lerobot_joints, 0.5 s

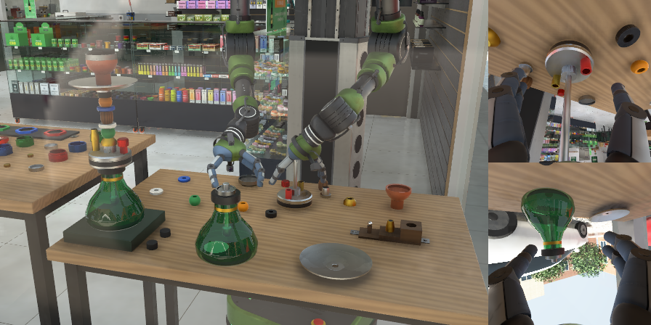R joints -38 -11 75 -91 -32 -4, 467 35 836, 60 65 -47, -74 68 0, 101, tips 0 -60 145, 12 58 146, -12 58 146. L joints -2 -25 95 50 -61 128, 253 94 791, -30 -32 -90, 74 -68 -1, 126, tips 0 75 145, 12 -74 146, -12 -74 146. Torso joints 757. Base. Camera 1451 727 1277, -79 -54 -31, -56 83 0
{"right_j1.pos": -38.3, "right_j2.pos": -11.1, "right_j3.pos": 75.3, "right_j4.pos": -91.3, "right_j5.pos": -31.9, "right_j6.pos": -3.6, "right_grip.pos": 80, "right_thumb_x.pos": 0.0, "right_thumb_y.pos": -59.5, "right_thumb_z.pos": 145.2, "right_index_x.pos": 11.5, "right_index_y.pos": 58.4, "right_index_z.pos": 146.4, "right_middle_x.pos": -11.5, "right_middle_y.pos": 58.2, "right_middle_z.pos": 146.3, "left_j1.pos": -2.5, "left_j2.pos": -24.7, "left_j3.pos": 95.2, "left_j4.pos": 49.9, "left_j5.pos": -60.6, "left_j6.pos": 127.6, "left_grip.pos": 100, "left_thumb_x.pos": 0.0, "left_thumb_y.pos": 75.0, "left_thumb_z.pos": 145.3, "left_index_x.pos": 11.5, "left_index_y.pos": -74.3, "left_index_z.pos": 146.2, "left_middle_x.pos": -11.5, "left_middle_y.pos": -74.1, "left_middle_z.pos": 146.4, "t1.pos": 756.9, "forward.pos": 0.0, "left.pos": 0.0, "turn_left.pos": 0.0}

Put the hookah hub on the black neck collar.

{"right_j1.pos": -38.3, "right_j2.pos": -11.1, "right_j3.pos": 75.3, "right_j4.pos": -91.4, "right_j5.pos": -31.9, "right_j6.pos": -3.6, "right_grip.pos": 80, "right_thumb_x.pos": 0.0, "right_thumb_y.pos": -59.7, "right_thumb_z.pos": 144.9, "right_index_x.pos": 11.5, "right_index_y.pos": 58.2, "right_index_z.pos": 146.5, "right_middle_x.pos": -11.5, "right_middle_y.pos": 57.5, "right_middle_z.pos": 146.0, "left_j1.pos": -3.5, "left_j2.pos": -24.8, "left_j3.pos": 94.4, "left_j4.pos": 50.3, "left_j5.pos": -59.1, "left_j6.pos": 127.7, "left_grip.pos": 100, "left_thumb_x.pos": 0.0, "left_thumb_y.pos": 74.7, "left_thumb_z.pos": 145.2, "left_index_x.pos": 11.5, "left_index_y.pos": -74.2, "left_index_z.pos": 146.3, "left_middle_x.pos": -11.5, "left_middle_y.pos": -74.0, "left_middle_z.pos": 146.5, "t1.pos": 756.8, "forward.pos": 0.1, "left.pos": 0.1, "turn_left.pos": 0.0}
